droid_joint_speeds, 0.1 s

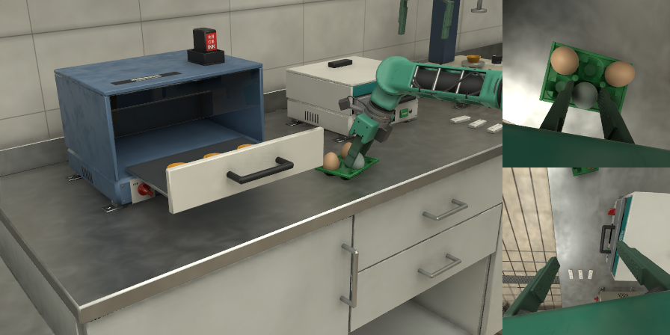R joints -26 -3 83 31 129 138 -132, 474 8 309, 2 4 -100, 96 29 4, 104. L joints 4 -26 28 85 154 75 -10, 439 285 30, 39 10 -91, 24 -97 -1, 41. Torso joints 489. Camera -484 1261 543, 75 -55 -37, -60 -80 -3

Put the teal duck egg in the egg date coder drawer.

[0.00, 0.00, 0.00, 0.00, 0.00, 0.00, 0.00, 0.00, 0.03, -0.08, 0.11, 0.14, -0.05, 0.20, -0.12, 0.64, 0.000]
